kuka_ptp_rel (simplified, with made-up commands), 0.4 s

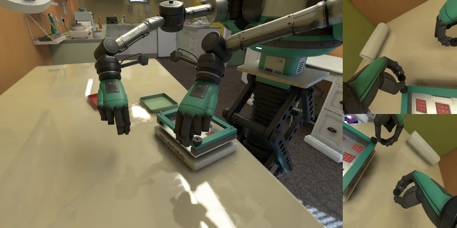R joints 87 20 -103 45 -49 53 115, 628 -84 87, 1 0 -100, 28 96 0, 16, tips 15 30 124, 24 64 126, 6 59 124, -10 42 57, -22 42 51. L joints 101 28 -114 101 -126 76 -71, 524 84 111, 0 -1 -100, -90 -43 0, 16, tips 15 -33 123, 24 -64 125, 6 -63 124, -10 -41 57, -22 -41 52. Torso joints 305. Base. Camera 780 372 380, -51 -72 -47, -82 58 1

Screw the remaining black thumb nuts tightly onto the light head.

R: PTP_REL {A1 2.15, A2 3.10, A3 2.96, A4 5.87, A5 1.06, A6 20.22, A7 -22.93}
R: GRIP(0.1)
R: SET_thumb({thumb_x 1.7, thumb_y 8.5, thumb_z -3.0})
R: SET_index({index_x -1.0, index_y -4.5, index_z -1.5})
R: SET_middle({middle_x -0.2, middle_y -3.8, middle_z -1.5})
R: SET_ring({ring_x 0.3, ring_y 0.8, ring_z -1.0})
L: PTP_REL {A1 -0.14, A2 -7.09, A3 2.80, A4 0.29, A5 20.51, A6 23.91, A7 41.64}
L: GRIP(1.1)
L: SET_ring({ring_x -0.4, ring_y -1.2, ring_z -1.0})
L: SET_little({little_x -0.4, little_y -1.2, little_z -1.1})
